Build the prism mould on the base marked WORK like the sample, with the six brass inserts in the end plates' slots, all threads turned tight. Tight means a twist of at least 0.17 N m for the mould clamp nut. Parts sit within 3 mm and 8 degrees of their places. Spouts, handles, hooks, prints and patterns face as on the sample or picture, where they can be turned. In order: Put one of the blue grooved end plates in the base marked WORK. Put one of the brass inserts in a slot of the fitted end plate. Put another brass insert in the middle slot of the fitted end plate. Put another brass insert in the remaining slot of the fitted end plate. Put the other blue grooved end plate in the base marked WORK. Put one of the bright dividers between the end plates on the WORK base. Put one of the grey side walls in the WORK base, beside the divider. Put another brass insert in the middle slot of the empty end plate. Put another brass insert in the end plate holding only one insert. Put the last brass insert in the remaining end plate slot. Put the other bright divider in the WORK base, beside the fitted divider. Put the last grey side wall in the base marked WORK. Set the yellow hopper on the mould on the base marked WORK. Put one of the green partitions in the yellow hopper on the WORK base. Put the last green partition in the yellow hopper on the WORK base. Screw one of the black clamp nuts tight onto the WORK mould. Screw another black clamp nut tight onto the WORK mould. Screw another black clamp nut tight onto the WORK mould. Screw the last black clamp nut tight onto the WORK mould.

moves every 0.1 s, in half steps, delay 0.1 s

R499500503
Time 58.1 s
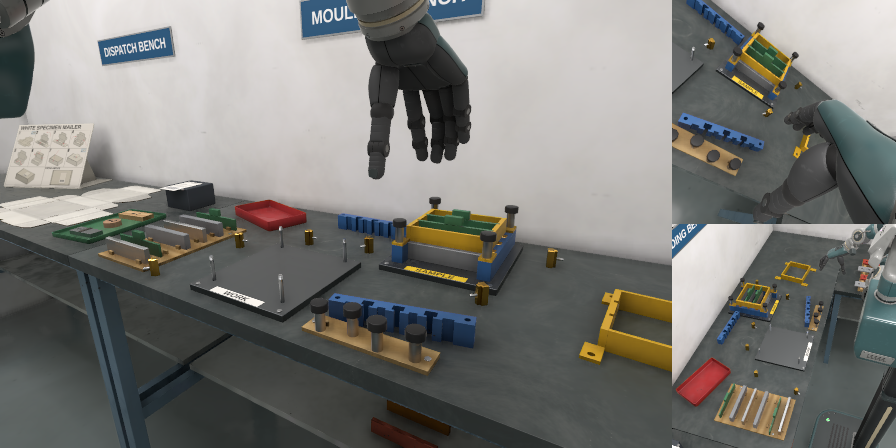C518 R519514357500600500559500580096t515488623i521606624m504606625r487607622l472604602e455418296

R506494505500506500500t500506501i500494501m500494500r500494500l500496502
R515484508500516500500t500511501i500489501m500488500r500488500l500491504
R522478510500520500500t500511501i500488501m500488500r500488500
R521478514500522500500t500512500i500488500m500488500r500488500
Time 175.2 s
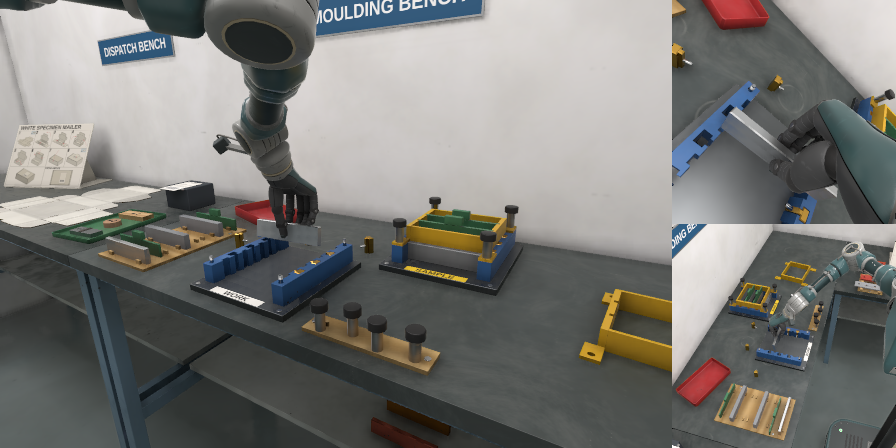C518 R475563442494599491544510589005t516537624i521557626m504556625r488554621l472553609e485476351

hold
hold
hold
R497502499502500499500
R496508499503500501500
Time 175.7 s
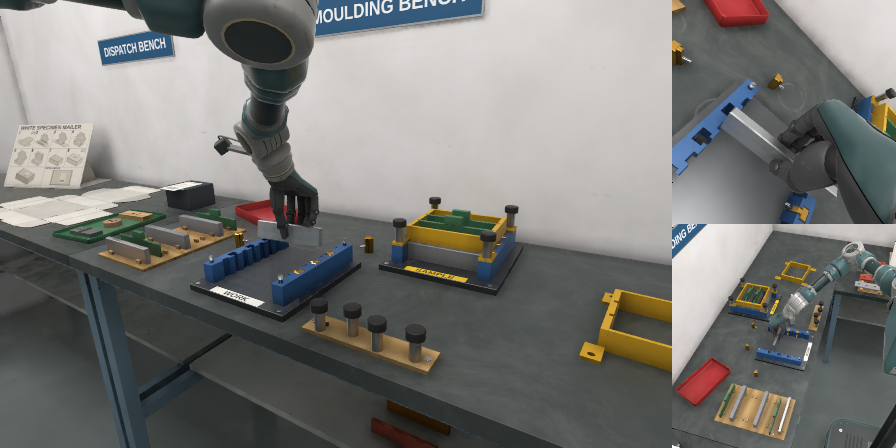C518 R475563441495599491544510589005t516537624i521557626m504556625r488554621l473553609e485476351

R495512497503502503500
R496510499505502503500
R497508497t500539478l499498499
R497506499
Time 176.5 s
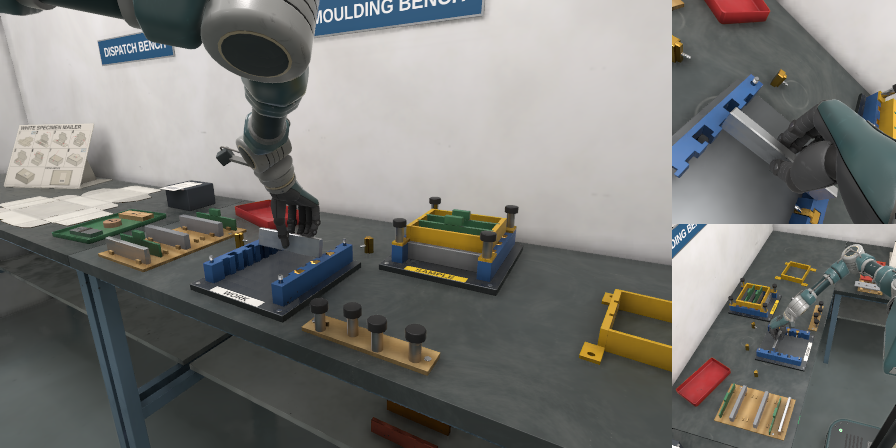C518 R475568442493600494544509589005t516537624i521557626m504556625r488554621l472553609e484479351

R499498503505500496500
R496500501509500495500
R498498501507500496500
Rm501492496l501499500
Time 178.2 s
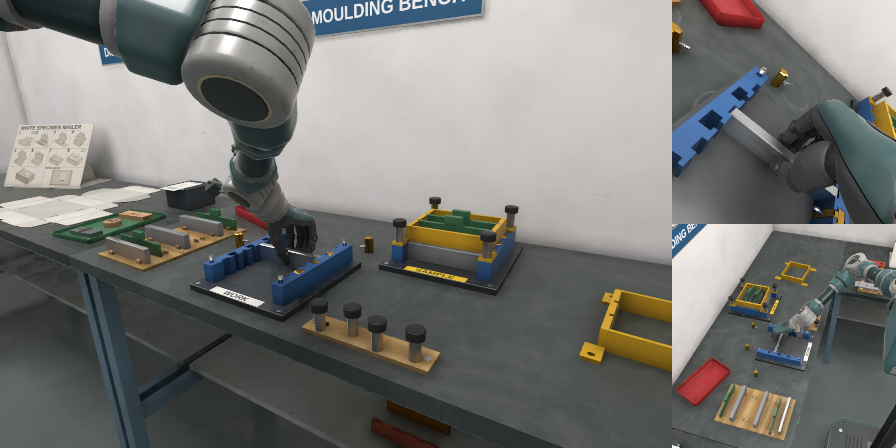C518 R475576441503599510544490589005t516536624i521557626m505555625r488554621l472553609e482489345

hold
hold
R498502501t498521492i499486495m500496499r500499500l501499500
Rt501500500i500499500m501500500r500499500l500500501
Rt500499500i500501500m500501500r500501500l500501500
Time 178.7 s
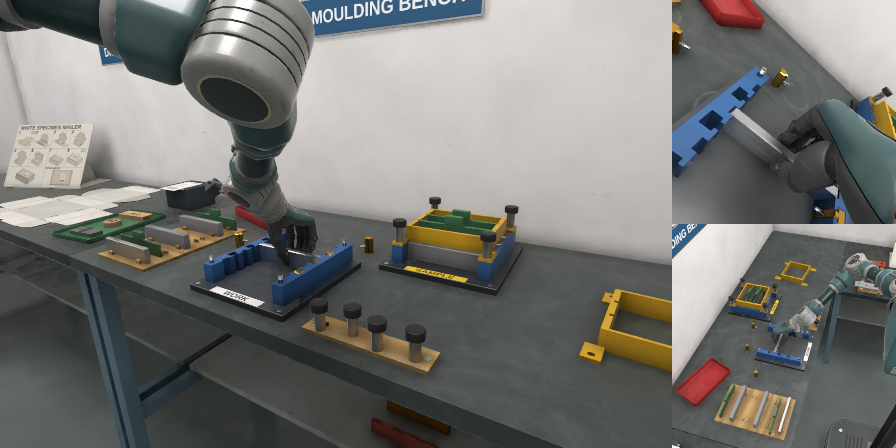C518 R475577441503599510544490589005t515536624i521557626m505556625r488554621l472553609e482489346

Rt500499500i500501500m500502500r500502500l500502500
Rt499499499i500502499m500503499r500503500l500503499
R497496497t499499500i500503500m500503500r500504500l500504500e502492499
R497480497t499493499i500509499m500508500r500509500l499511500e505484496
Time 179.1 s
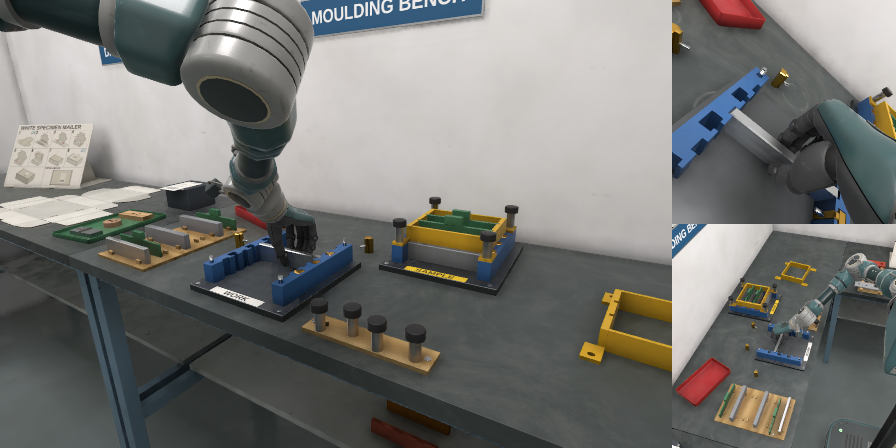C518 R475577441503599510544490589011t516533624i521559626m505558625r488556622l472555609e482488346

R497462499t499491500i500510500m500511501r500509500l499511501e506478492
R494452500t500493500m499508500r500510500l500512500e507474489
R487446504i500503500l501508500e506476494
R467454515e505484509
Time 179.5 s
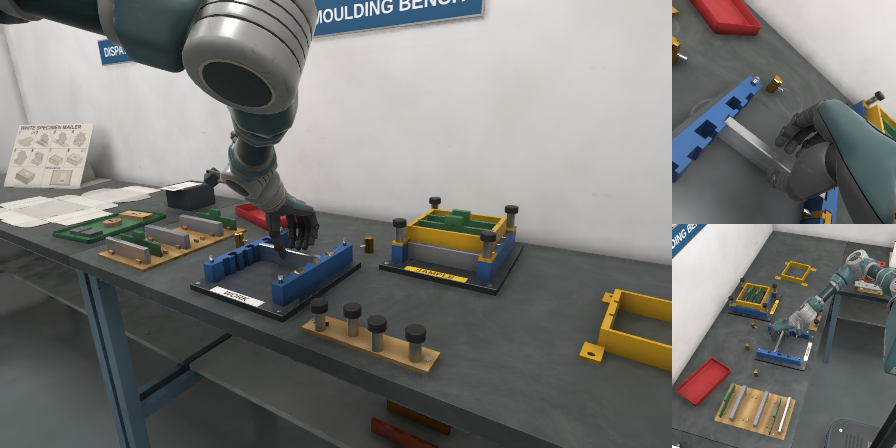C518 R474569441503599510544489589029t515525624i521569626m504568625r488567621l472568609e483484344

R442466529498502501500
R416482545496504501500
R401492552496504501500
R395498554496504499500e479530588
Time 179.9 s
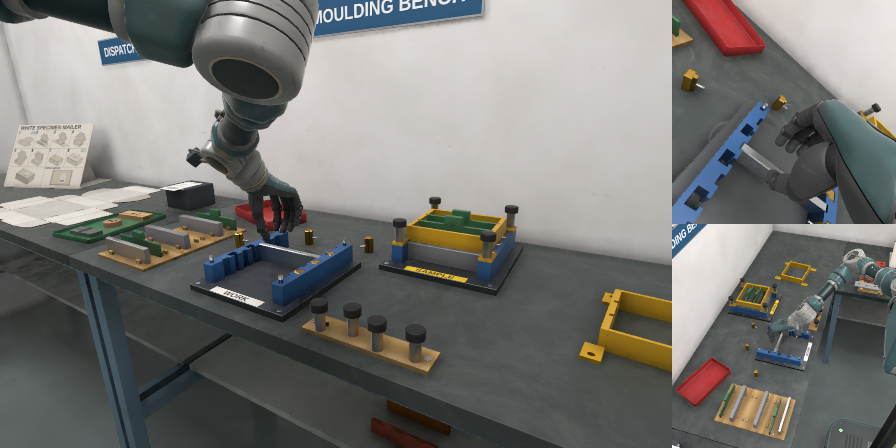C518 R464563447502600509546491588029t515524624i521569626m504569625r488569621l472571609e483485351

R395500554496504499500e473528594
R396502556496504501500e465528597
R395502554496506501500e456534593
R395502554e449532591
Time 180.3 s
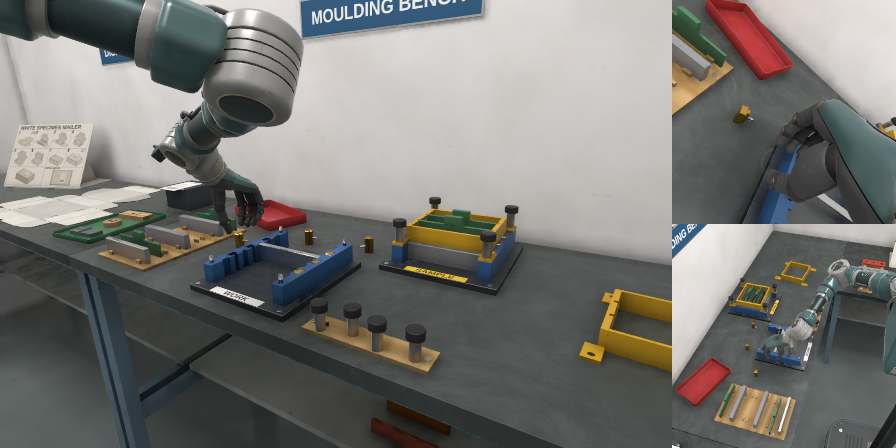C518 R443563459502600506548493587029t515524624i521569626m504569625r488569621l472571609e477491371

R395502554496504501500e441528592
R396502556496504501500e434524590
R396502556496504501500e426522586
R395502554496504501500e421520581
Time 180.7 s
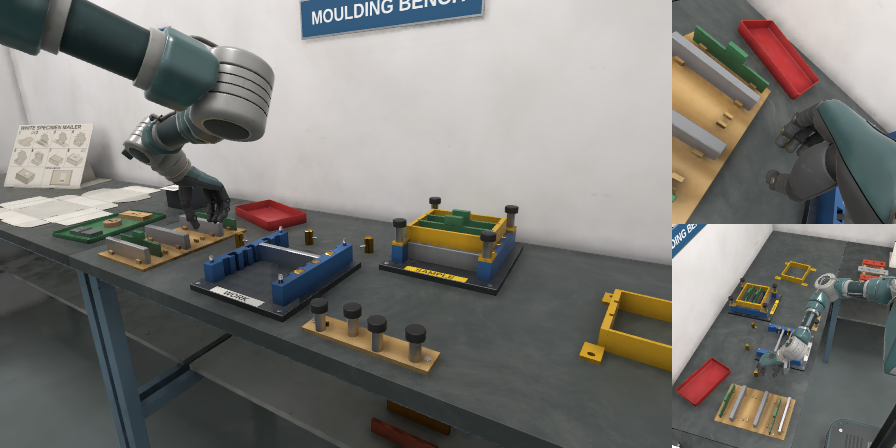C518 R421564471502600503552496586029t515524624i521569626m504569625r488569621l472571609e465497390

R397504553496504501500e414518575
R406512548498504501500e415518562
R420518540498504501500e423516549
R447524525
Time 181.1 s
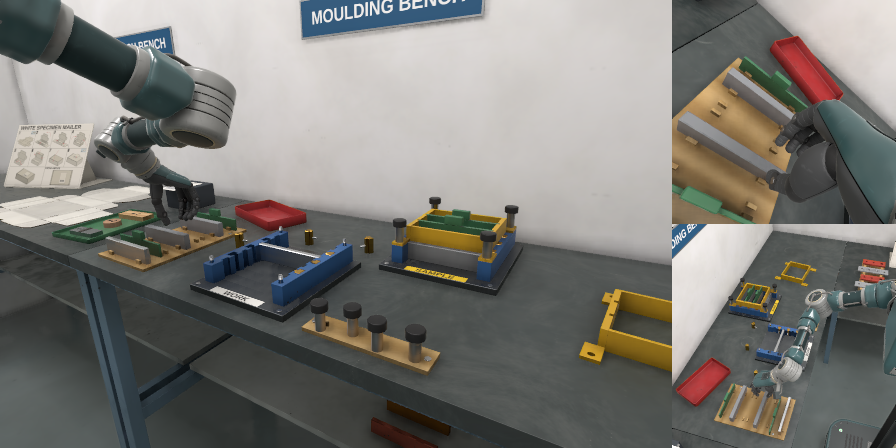C518 R398566483501600500555499584029t515524624i521569626m504569625r488569621l472571609e444502408

R474526512
R492518502
hold
hold
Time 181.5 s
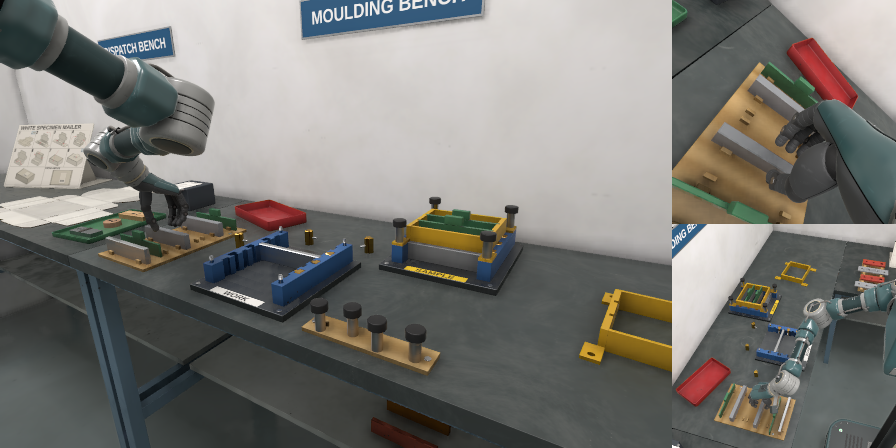C518 R393570486501600500555500584029t515524624i521569626m504569625r488569621l472571609e440504410

R500510500500502500500t500504500i500496500m500498500r500497500l500497500
R501522502t500506500i500494500m500496500r500495500l500495500
R500534500i500494500m500496500l500495500
R498536501t500505500i500494500m500496500r500495500l500495500
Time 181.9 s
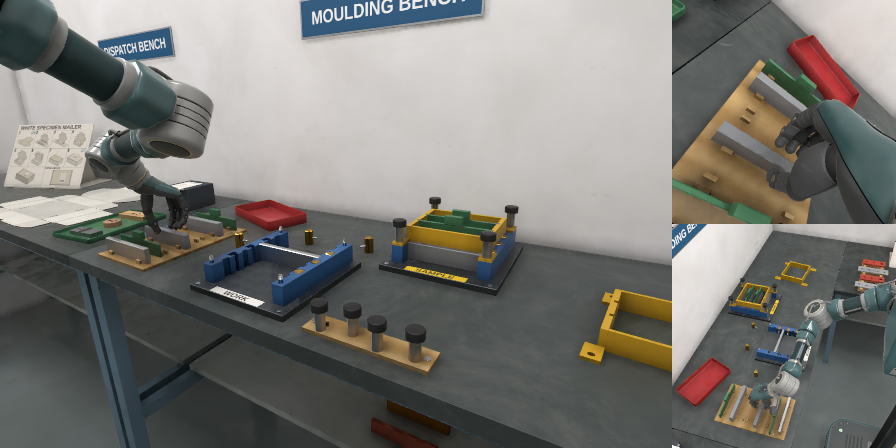C518 R394573486501600500556500583022t515528624i521564626m504566625r488566621l472568609e438506409

R497526499t500504500i500494500m500496500r500495500l500495500
Rt500504500i500494500m500496500r500495500l500495500
R499500498t499500500i500493499m500495500r500495500l500494500
Rt500499500i500498499m500495500r500495500l500494500
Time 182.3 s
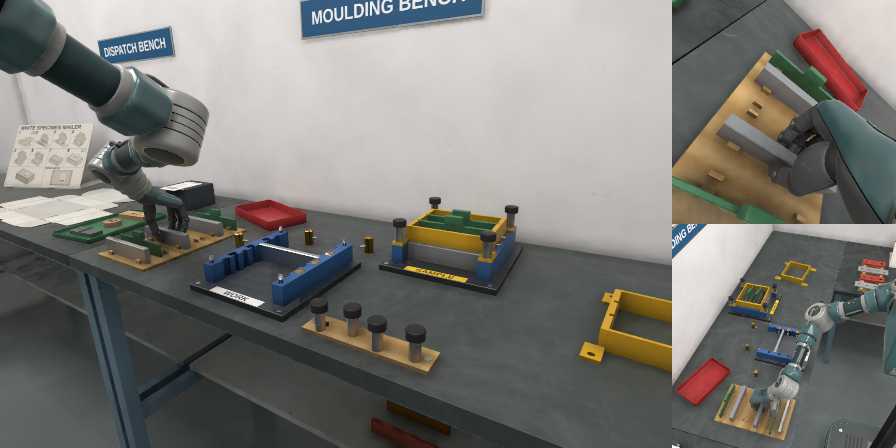C518 R394578486501600500556500583014t515532625i521559626m504562625r488561622l472562609e437508409

Rm500495500r500495500l500494500
Rm500495500r500499500l500494500
Rt501517495i499490497m500497498r500497499l500499500
Rt503532487i499483493m501494496r501495498l501497499
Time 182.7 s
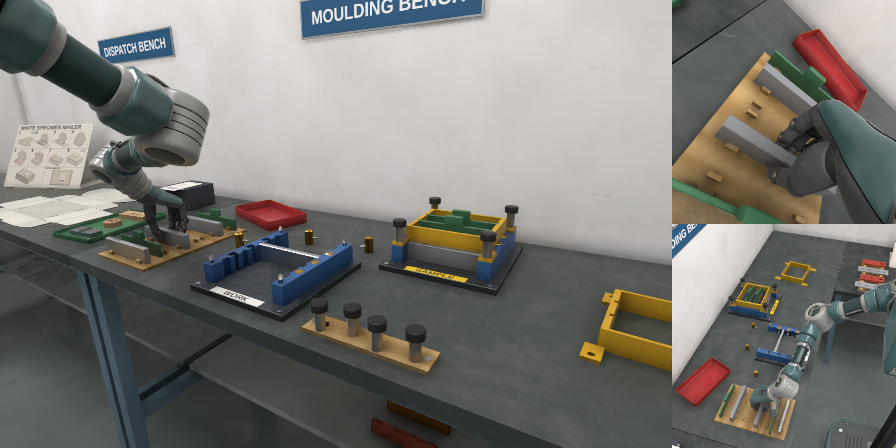C518 R394578487501600500556500583012t515530625i521558625m504557626r487557622l472556610e437507409

Rt505542478i498478490m501491494r501494498
Rt505540479i498477489r501494497l501496499
Rm500490495
Rl501496499
Rl502496499
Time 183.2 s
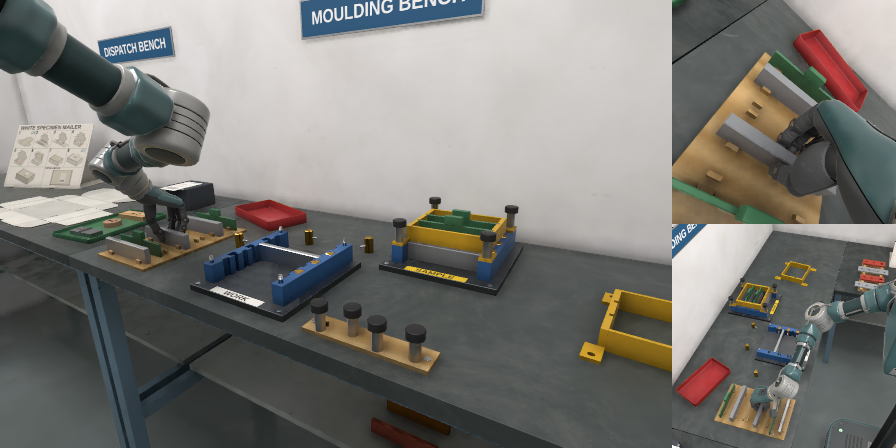C518 R394578486501600500555500583009t515533624i521557625m504557625r488557622l472556610e437508409

hold
R497496497
R497492497
R497480499
R497466499e507482508
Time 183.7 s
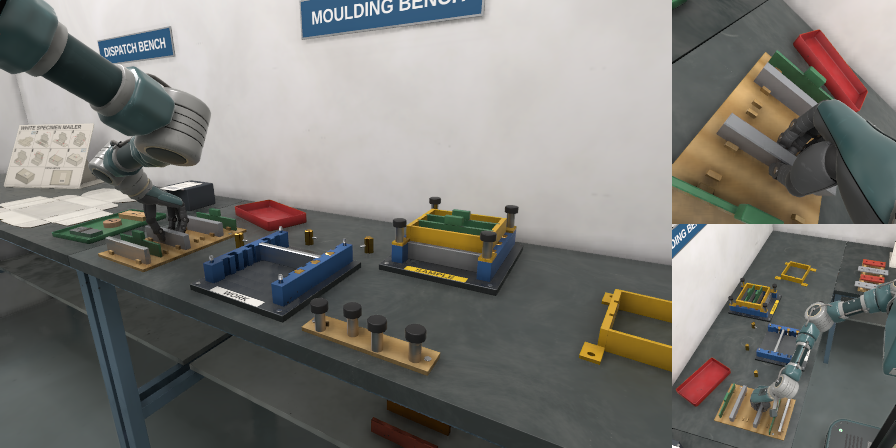C518 R394577486501600500555500584009t515533624i521557625m504557625r488557622l472556610e438507409

R505456496
R518448490
R543454482500500500500t502538480i499474487r500498499l500499499
R564462478498498501500
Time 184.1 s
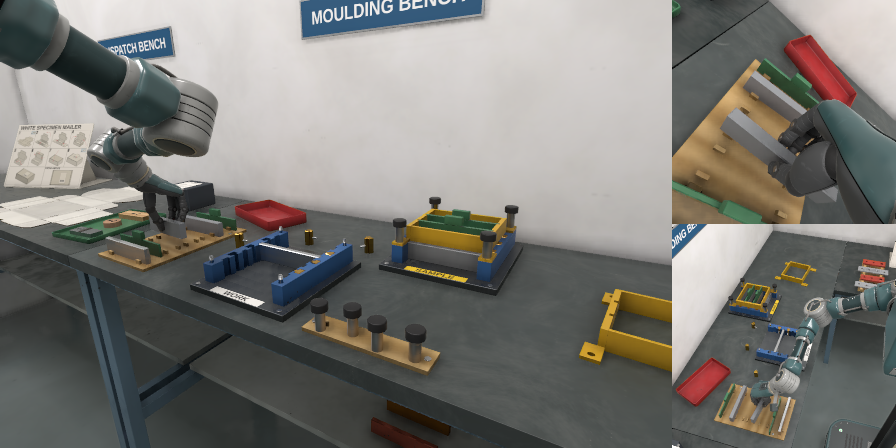C518 R396569485501600500555500583008t517534624i520558626m504556625r488555621l473553609e441504409

R585472469496496501500e575472458
R594472464497496503500e580468448
R599474461497496503500e578468440
R597476461497496503500e570472436
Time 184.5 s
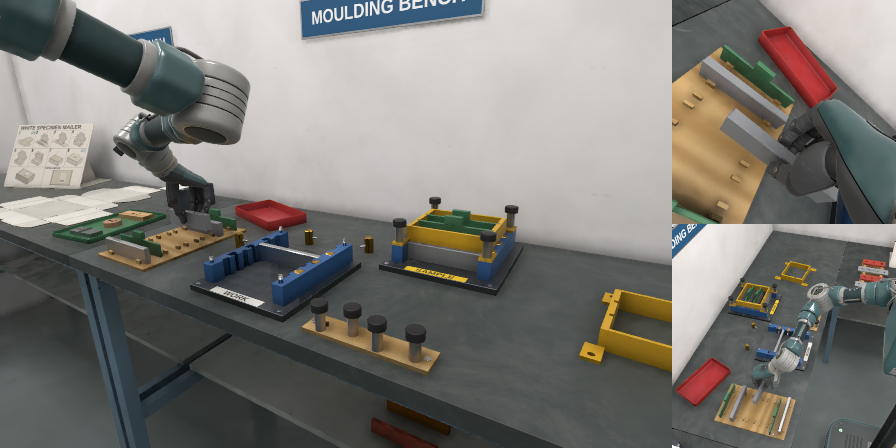C518 R415564478499600498553502585008t517534624i521558626m504556625r488555621l473553608e456499400

R597476463497494503500e566468435
R596478464497494503500e559464435
R597480463496496501500e552466433
R597482461496496501500t501538480e544470434
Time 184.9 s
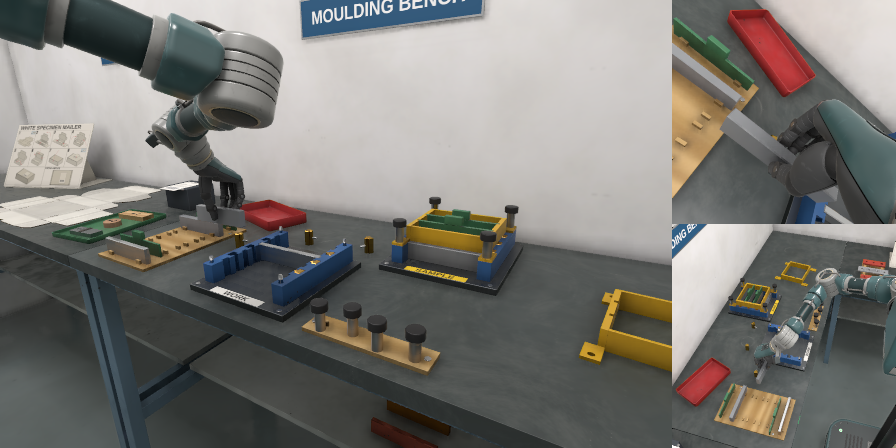C518 R436560470497600495550506586008t517534624i521558626m504556625r488555621l473553608e470492386

R597486461496496501500e540470433
R599486463497496503500e534468435
R599486463497496503500e529468439
R597486463496496501500e524472442
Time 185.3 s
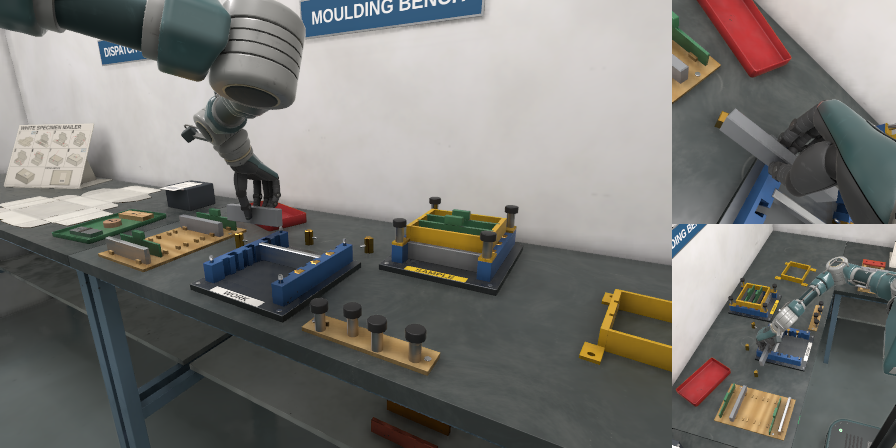C518 R460558461495600492547510588008t516534624i521558626m503556625r488555621l473553609e480485368

R592490465496496501500e518476450
R586494467496496501500t500538480r500498500l501500500e512484458
R571502472e508490470
R552510479498498501500e504496480
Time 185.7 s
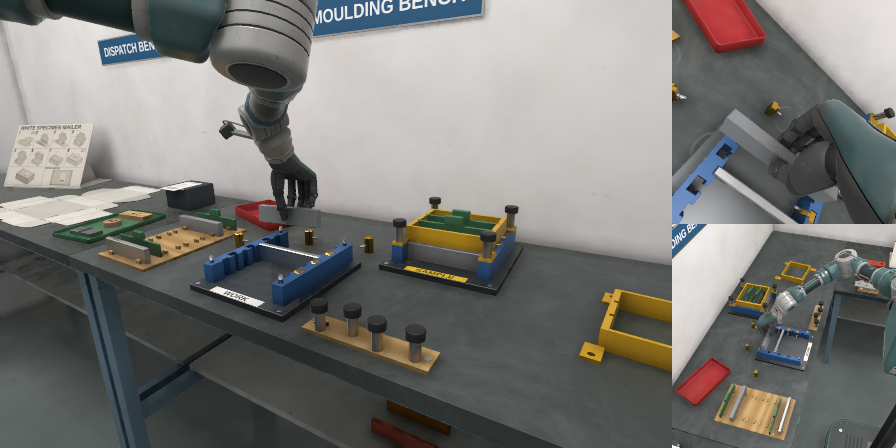C518 R476558454494599489544512589008t516534624i521558626m503557625r487555621l473554609e483481360

R528516489t501538481r501496499e500502494
R511518495e498506501
R499510498e499504503
Re500500500
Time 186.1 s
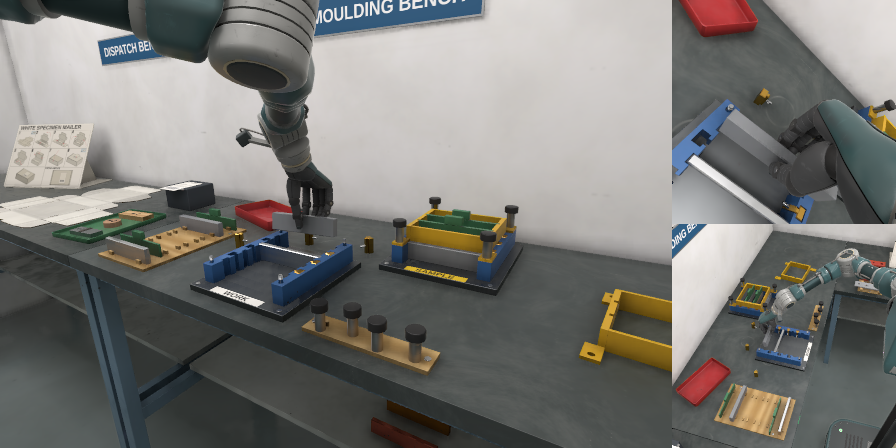C518 R482562452493599489544513589008t516534624i521558626m503557625r488555622l473554609e483481358

R497494499
hold
hold
R496498501
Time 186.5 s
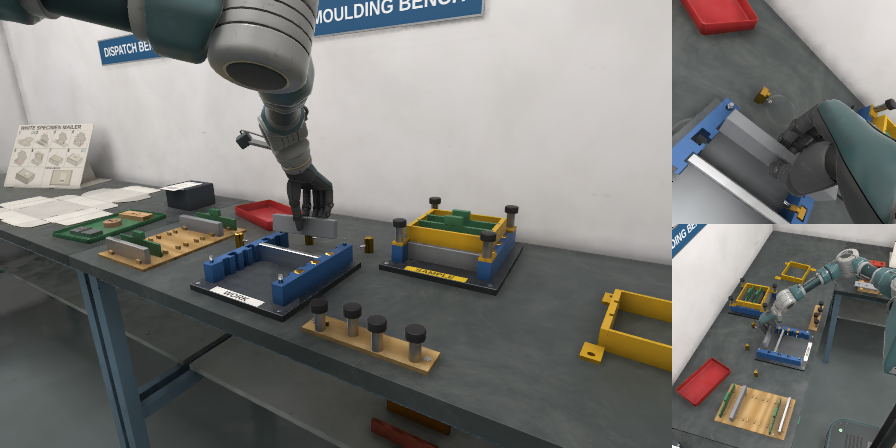C518 R482562452493599489544513589008t516534624i521558626m503557625r488555622l473554609e483482358

R496502501501502502500t500537481i499473487r500496498
R496508499503502503500
R496510499503504503500
R497508499
